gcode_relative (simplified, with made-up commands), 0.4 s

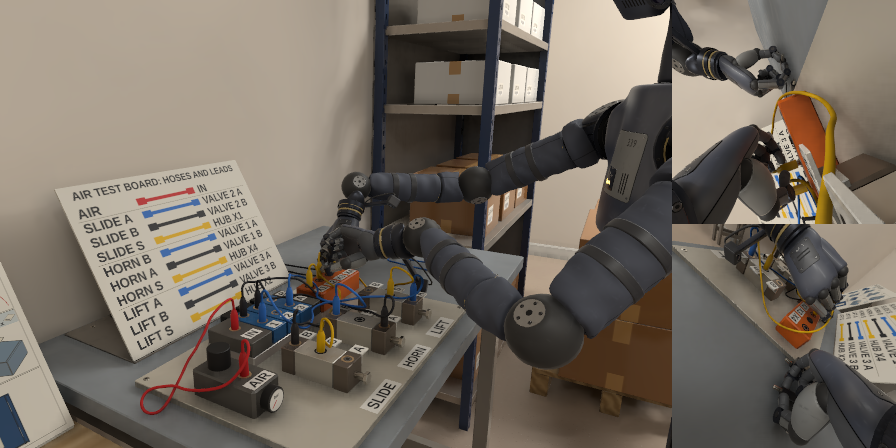R 634 -143 836, 0 0 -100, 20 98 0, 0, tips 17 36 105, 19 56 108, 6 45 62, -10 42 56, -22 42 51. L 662 34 916, 85 39 -35, -42 91 -1, 2, tips 17 -34 106, 18 -59 108, 7 -42 70, -10 -41 61, -22 -39 56. Base. Camera 449 938 1251, 18 -95 -25, -98 -19 0

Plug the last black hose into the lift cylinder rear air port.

T2 G91 G1 X0.3 Y0.1 Z-0.1 A0.0 B0.3 C0.0 S10.1
T2 M100 (thumb) -0.1 0.5 -0.7
T2 M100 (index) -0.1 -0.9 -0.2
T2 M100 (middle) -0.5 -1.2 2.6
T2 M100 (ring) 0.1 1.5 1.9
T2 M100 (little) 0.0 0.0 1.2
